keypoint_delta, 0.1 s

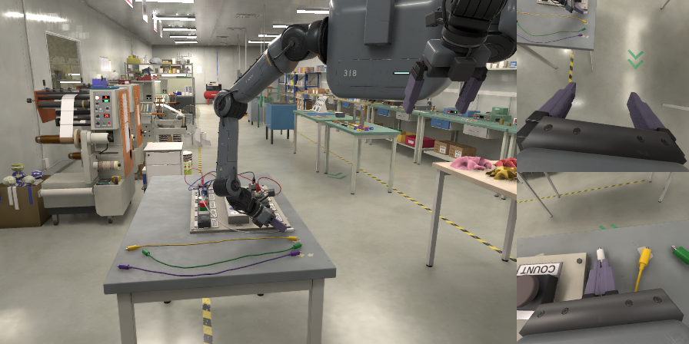R 94 566 1384, 76 62 21, 26 0 -96, 2. L 342 56 760, -2 87 50, 100 0 3, 94. Base. Camera 1408, 0 24 97, 100 -1 0

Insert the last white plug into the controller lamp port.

R503499492501500495498500503 L500500500
